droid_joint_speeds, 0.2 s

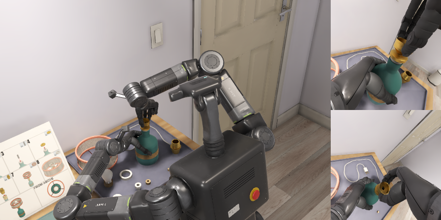R joints 143 5 -108 90 103 -105 133, 494 -26 965, -1 0 -100, 52 -86 -1, 34, tips 16 21 124, 24 69 126, 7 69 125, -10 43 56, -22 41 51. L joints 80 40 -71 105 98 -38 39, 493 -30 837, -40 -71 -58, -86 51 -2, 96, tips 14 13 122, 23 -106 124, 5 -97 126, -12 -97 122, -28 -97 106. Torso joints 139. Base. Camera -534 694 1910, 63 -51 -58, -65 -76 -3

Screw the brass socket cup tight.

[0.03, -0.42, -0.42, -0.81, 0.86, -0.37, 0.97, 0.80, -0.004, -0.019, 0.010, 0.000, 0.015, 0.005, 0.002, 0.012, 0.005, 0.000, 0.000, 0.000, 0.000, 0.000, 0.000, 0.01, 0.00, 0.00, 0.00, -0.01, 0.00, 0.01, 0.13, 0.000, 0.000, 0.000, -0.004, 0.006, 0.005, -0.007, 0.004, 0.000, 0.000, 0.000, 0.000, 0.000, 0.000, 0.000, -0.001, 0.000, 0.000, 0.00]
